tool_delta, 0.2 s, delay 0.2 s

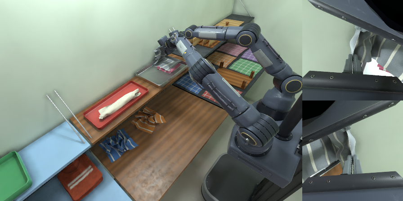R 54 542 1138, -67 54 51, -29 -82 49, 4. L -3 539 1076, -54 54 65, 50 83 -27, 2. Base. Camera 1013, -7 69 73, 100 10 0

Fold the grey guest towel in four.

R495470491512500499498 L497531492487500501499 B500500500
